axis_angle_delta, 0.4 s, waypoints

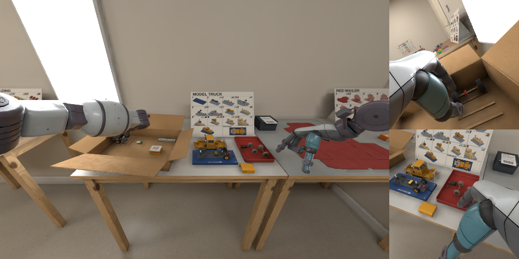R 681 -374 127, -17 42 -89, 98 7 -16, 85, tips 22 -13 152, 21 129 153, 9 54 93. L 961 453 34, 15 35 -92, -12 -92 -37, 17, tips 22 -32 153, 22 -85 155, 9 -54 93. Base. Head 0 28. Camera 265 0 471, 88 0 -47, 0 -100 0

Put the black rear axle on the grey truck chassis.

right position: 0.0 0.0 0.0; gripper: 8.5; thumb: 0.0 0.0 0.0; index: 0.1 0.0 0.1; middle: 0.0 0.0 0.0
left position: 0.0 0.0 -0.1; gripper: 1.4; thumb: 0.0 -0.4 0.0; index: 0.1 0.5 0.0; middle: 0.0 0.0 0.0
base: 0.0 0.0 0.0
